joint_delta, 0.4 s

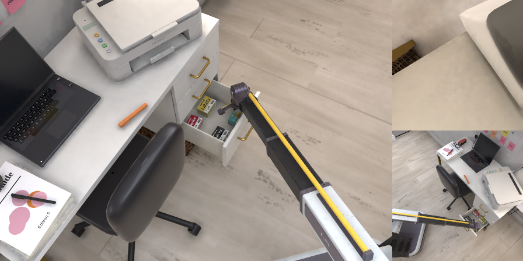R joints 85 69 245 245 0 -69 66, 127 -902 270, 0 0 -100, -48 88 0, 40. Torso joints 312. Camera 456 23 1852, -7 -49 -87, -97 24 -6

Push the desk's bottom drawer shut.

R501527488488507488489500
